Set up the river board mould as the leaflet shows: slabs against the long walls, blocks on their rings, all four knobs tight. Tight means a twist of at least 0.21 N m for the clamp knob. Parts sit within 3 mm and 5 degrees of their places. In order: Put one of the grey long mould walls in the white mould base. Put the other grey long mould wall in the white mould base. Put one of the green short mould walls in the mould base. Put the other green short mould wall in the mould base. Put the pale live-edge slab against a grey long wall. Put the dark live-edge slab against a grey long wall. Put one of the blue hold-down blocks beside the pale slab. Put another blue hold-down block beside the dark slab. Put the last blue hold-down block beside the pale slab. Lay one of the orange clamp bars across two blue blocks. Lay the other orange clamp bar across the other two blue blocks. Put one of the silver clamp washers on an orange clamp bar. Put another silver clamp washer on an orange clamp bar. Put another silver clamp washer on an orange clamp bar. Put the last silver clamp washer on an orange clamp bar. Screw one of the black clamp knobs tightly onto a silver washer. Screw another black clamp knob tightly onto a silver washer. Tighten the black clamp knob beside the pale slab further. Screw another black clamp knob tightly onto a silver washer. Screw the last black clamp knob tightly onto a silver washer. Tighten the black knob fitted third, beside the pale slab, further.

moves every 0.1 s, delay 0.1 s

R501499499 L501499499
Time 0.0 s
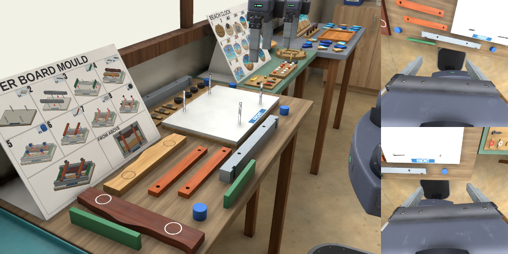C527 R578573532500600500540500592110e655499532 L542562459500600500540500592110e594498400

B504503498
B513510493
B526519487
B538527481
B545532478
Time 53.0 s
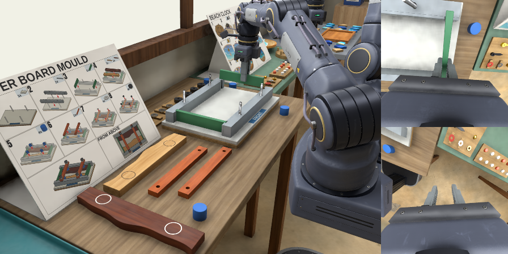C527 R609588586500600500502500600036e640499520 L549614561499600501550500586011e562546484

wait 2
L499499499500499501500
L499500498
L499501498
L500502499
L500503499
L500503498
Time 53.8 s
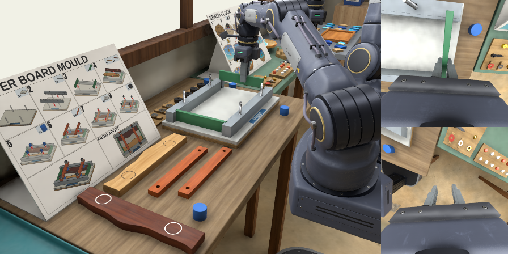C527 R609588586500600500502500600036e640499520 L549615561499600501550500587011e562546484

L500503498
L500503499
hold
L501502498
hold
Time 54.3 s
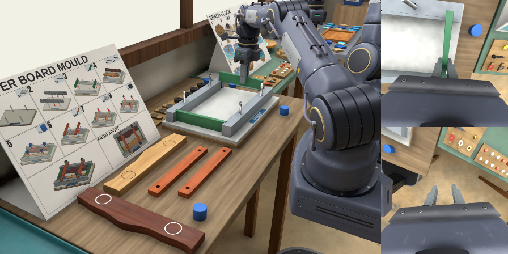C527 R609588586500600500502500600036e640499520 L549616561498600501549500587011e562546484

hold
L501498498
L501494498
L501493498
L501493498
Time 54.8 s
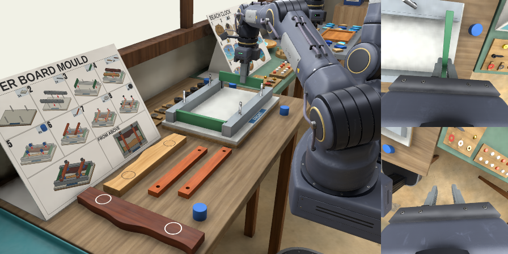C527 R609588586500600500502500600036e640499520 L549615561499600501549500587011e562546484

hold
hold
L500499499
hold
hold
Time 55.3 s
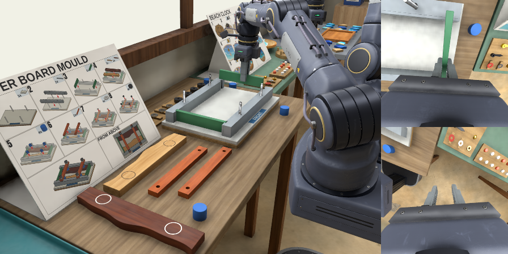C527 R609588586500600500502500600036e640499520 L549614561499600501549500587011e562546484

hold
L500499500
L500500501
L500501501
L501502499
L501502498501501499500
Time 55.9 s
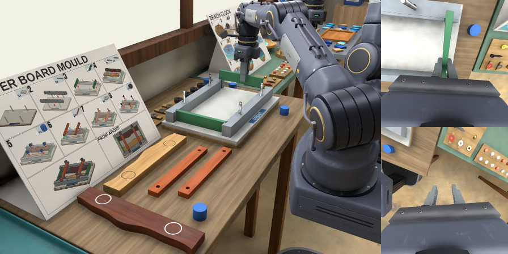C527 R609588586500600500502500600036e640499520 L549614562499600500549500587011e562547484

L501502499
L500503499500500500500
L500504499
hold
hold
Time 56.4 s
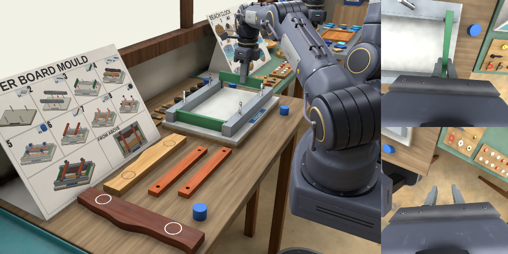C527 R609588586500600500502500600036e640499520 L549615562498600501550500587011e562547484

hold
L500498497
L500494497
L500493498
L501494499
hold
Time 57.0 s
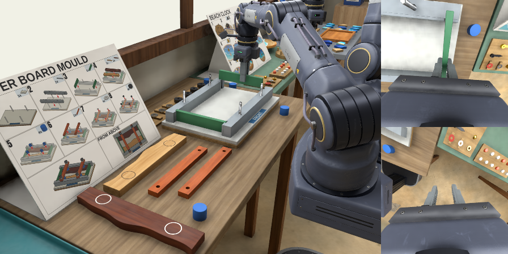C527 R609588586500600500502500600036e640499520 L549614562499600501550500587011e561547484

L501498499
hold
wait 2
L503498496500500499500
L505498494
L505499494500500499500
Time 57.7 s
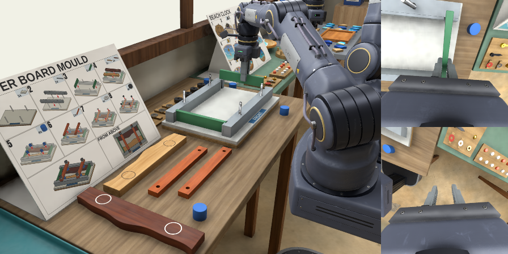C527 R609588586500600500502500600036e640499520 L549613561500600501550500587011e562547484

hold
L501501498
L500503499
L500504499
L500503499
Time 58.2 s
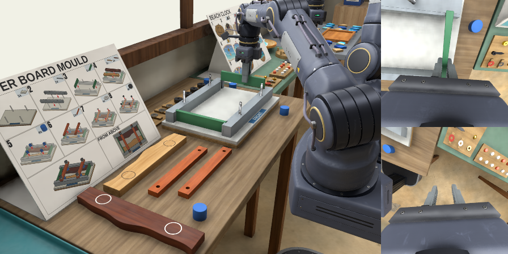C527 R609588586500600500502500600036e640499520 L550614561501600500550499587011e562545483

hold
hold
hold
L501504498
L501509498
L500514499
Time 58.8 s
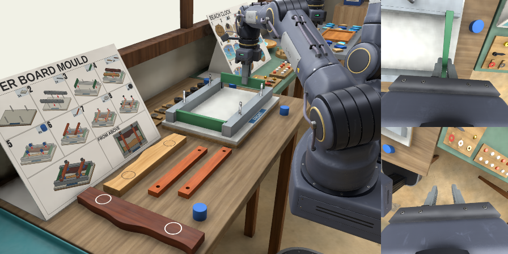C527 R609588586500600500502500600036e640499520 L550617561501600500550499587011e562545483

L500515499
L500513499
L501508498
L500504499
hold
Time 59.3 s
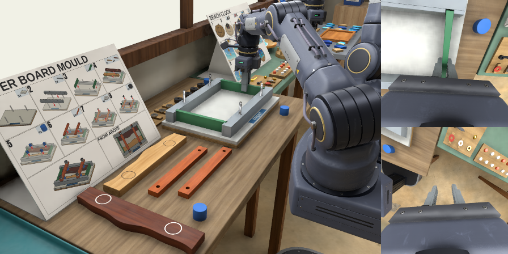C527 R609588586500600500502500600036e640499520 L550623561501600500550499587011e561548484

hold
hold
L501499498500500500514
L501499498500500500508
hold
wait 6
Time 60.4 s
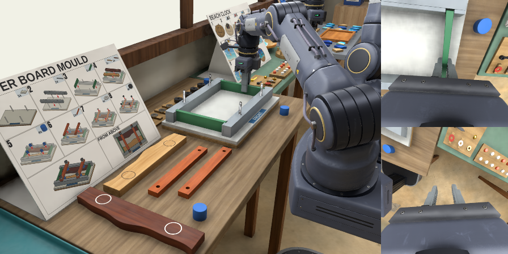C527 R609588586500600500502500600036e640499520 L550623561501600500550500587015e561548484

hold
L500498499
L500491499
L500482498
L499466496500501500500
L496456492500503500540
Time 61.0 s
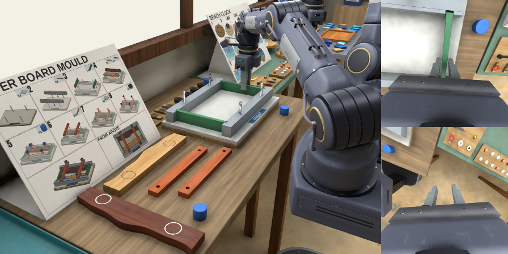C527 R609588586500600500502500600036e640499520 L550620561501600500550499587019e561547484

L488454482500507500540
L480461471500512500540
L473475462500516500540
L470488457500518500528
L468496454500519500500
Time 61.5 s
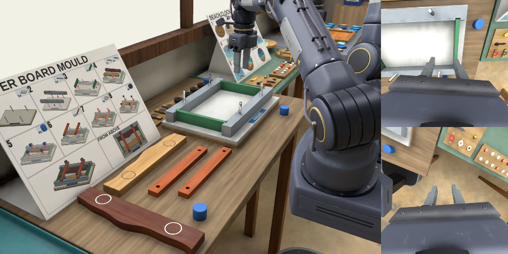C527 R609588586500600500502500600036e640499520 L543601550501600501563499578054e557530474

L468498455500519500500
L468499455500519501500
L469499455499519501500
L469499455499519500500
L469499455500519500500
